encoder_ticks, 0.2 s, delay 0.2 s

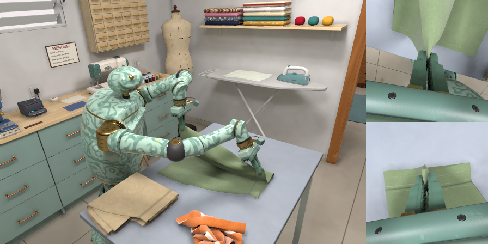R joints 101 19 -79 54 83 -96 92, 768 -230 908, 46 -24 -85, -46 -89 -1, 6. L joints 127 11 -85 105 148 -112 104, 412 -19 1016, 4 -3 -100, -46 -89 0, 5. Torso joints 199. Base. Camera 556 -1167 1598, -11 89 -43, 99 10 -5
3200,2264,1149,2658,2992,951,3093,6,3496,2177,1082,3238,3729,769,3235,5,199,0,0,2048

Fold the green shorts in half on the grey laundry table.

3189,2265,1143,2657,2981,951,3124,7,3454,2126,1072,3264,3643,818,3249,7,199,0,0,2048
